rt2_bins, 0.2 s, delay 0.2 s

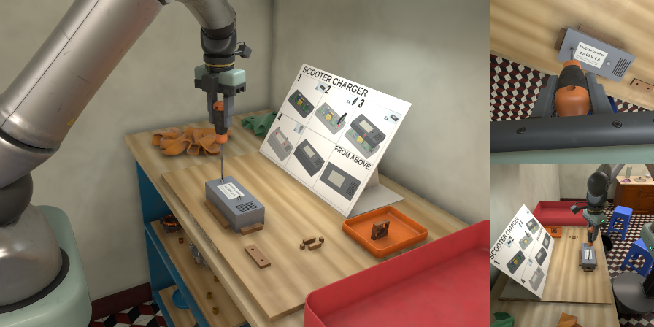R 504 215 1033, 0 0 -100, 46 -89 0, 32. Camera 119 -633 1391, 42 79 -45, 88 -47 1

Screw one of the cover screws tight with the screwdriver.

0 127 128 124 128 128 105 204
